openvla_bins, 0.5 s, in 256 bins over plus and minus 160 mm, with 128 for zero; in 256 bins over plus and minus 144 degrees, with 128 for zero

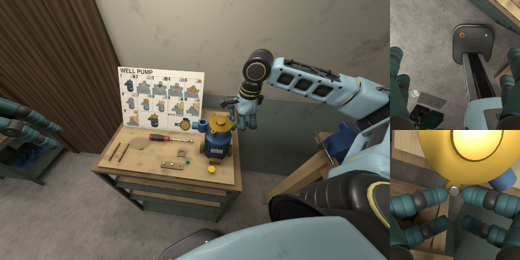R 164 -20 531, 0 66 75, -19 -74 65, 12, tips 19 -14 109, 19 14 109, -19 14 109, -19 -13 109. L -306 30 222, 0 66 75, 91 -31 27, 112, tips 19 66 131, 19 -66 131, -19 -66 131, -19 66 131. Base. Head -24 49. Camera 1392, 0 -66 -75

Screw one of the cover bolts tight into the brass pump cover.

117 122 134 128 96 91 28 128 128 128 128 128 128 128 128 128 128 128 128 128 128 128 128 128 128 255 128 128 128 128 128 128 128 128 128 128 128 128 128 128 128 128 128
